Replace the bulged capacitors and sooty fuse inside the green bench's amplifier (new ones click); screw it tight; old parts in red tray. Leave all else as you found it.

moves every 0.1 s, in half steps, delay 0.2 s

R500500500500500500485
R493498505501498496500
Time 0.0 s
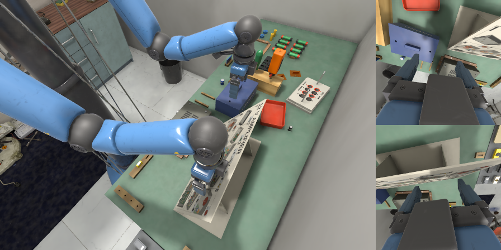C556 R503641299500600500452500412094e427601316 L536642385500600500452500412094e464609410

R484498510499492490482
R477500512500488487500
R476498515499488485500
R482498510499492490500 L498498501
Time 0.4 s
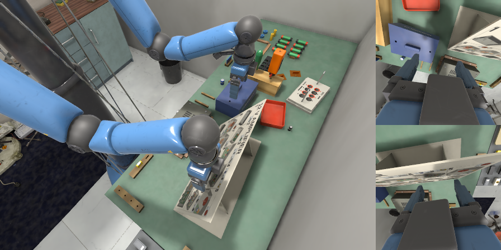C556 R501641300505600500456502410076e424603317 L536643385500600500452500412094e464609410

R491500505
hold
hold
hold
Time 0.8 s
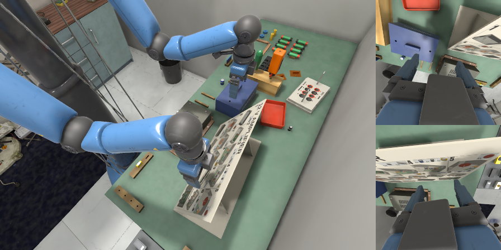C556 R497641302511599500460504408076e417607319 L535642385500600500452500412094e464609410

B499502499
B497508498
B495516495
B493524492
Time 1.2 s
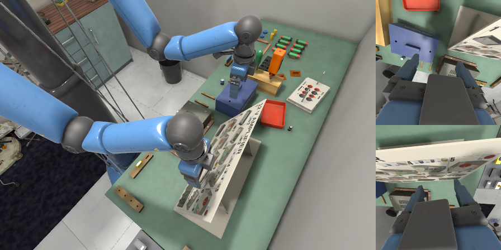C556 R497641302510599500460504408076e417607319 L536642385500600500452500412094e464609410

B490530490
B488536489
B487541488
B486545486
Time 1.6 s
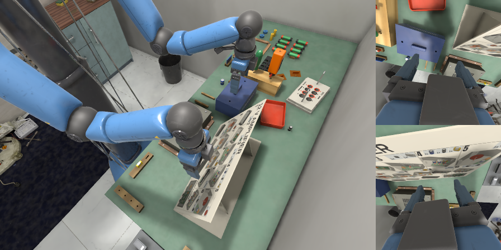C556 R497641311510599500458504409076e418607328 L538642392500600500450500413094e467609418

B485546485
B485547485
B485547485
B486546485
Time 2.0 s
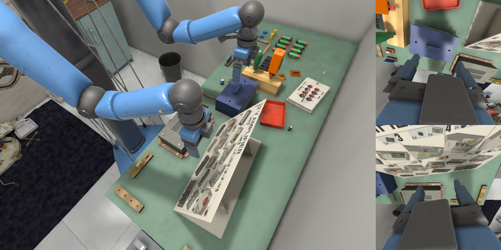C556 R498641327510599499454504411076e419607347 L542642407500600500446500416094e472609435

B487543487
B488538488
B489533489
B491527491
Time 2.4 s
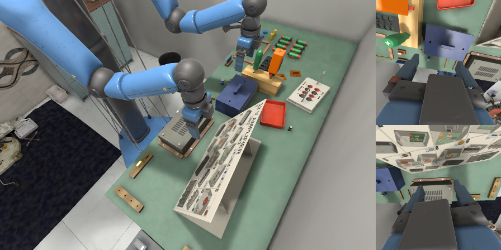C556 R500641343510599498450504413076e422607366 L547642421500600500443500418094e478609452

B493520494
B496512496
hold
hold
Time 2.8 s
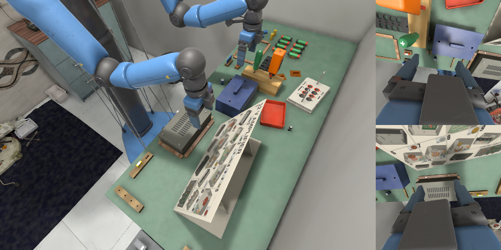C556 R501641351510599498448504415076e424607378 L550642428500600500441500419094e482609462

hold
hold
hold
hold
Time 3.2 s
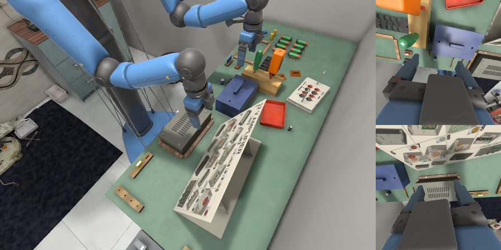C556 R501641350510599498448504415076e424607379 L550642427500600500441500419094e483609463

R494500514499496494500 L506496504499494498500
R487504523498490487500 L516492501500486496494
R476510532496482479500 L524486499498476492500
R469512541495478473500 L529484499499470489490
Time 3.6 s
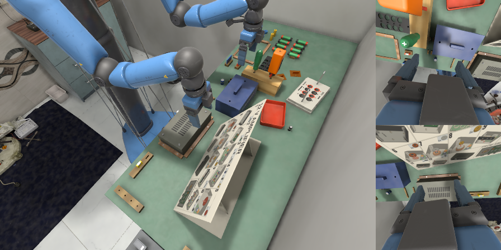C556 R500641353513599498450505413076e422608379 L551642428501600500443500418094e483609463

R466512547494478471500 L531482500499468489500
R467510550494476471500 L534480501499466489496
R469508550494476471500 L535482502499466489500
R469508550494476471500 L535484502499466489495
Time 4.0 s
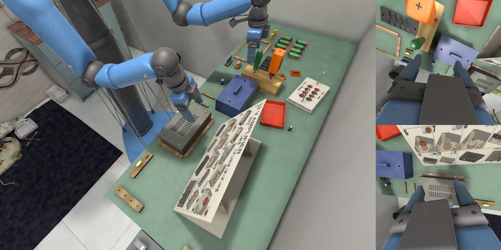C556 R494644362533595498466510406076e406614386 L558639427508600500463503407080e486607462

R467510550494476471500 L535484502499466489500
R467510549494478471500 L533484503500466491496
R467510549494478471500 L530484502500466491500
R467508550494476471500 L530484502500466491500
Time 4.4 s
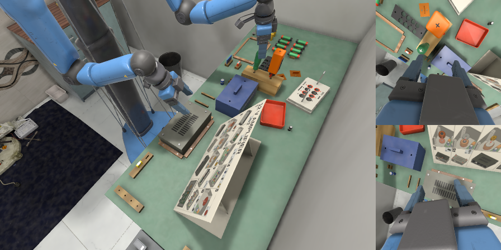C556 R487646373552585502486510401076e385616393 L566635428515599503489504401071e489605460

R466508551496476471500 L529486503500466491500
R466508551496476471500 L530488505500466491500
R466510551494476471500 L529490503500466491500
R467508550495476473500 L529490503503466492500
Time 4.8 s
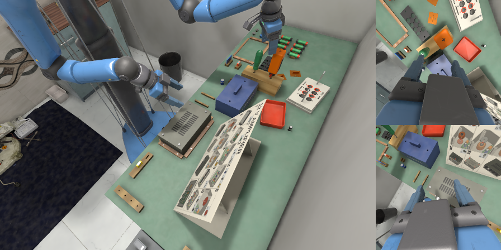C556 R479648384569572509506507400076e365614399 L572632429520598507516504401071e493603458

R473506539495482478500 L524494503503466492500
R481504525496488484500 L524496503501466493500
R491502514500494491500 L525498505501466493500
R496500506 L525498505503466492500
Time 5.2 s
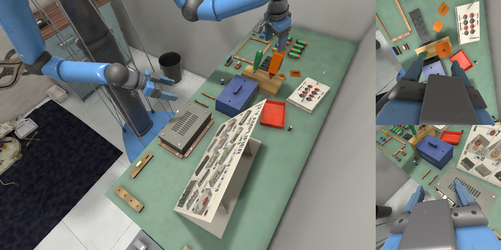C556 R473649393579559518522500402076e350608402 L578630430524596514541503409071e497600456

R501500502500498500500 L521502505503466492500
L519504506503466492500
R500500500 L516506505503468492500
L516508505504468494500
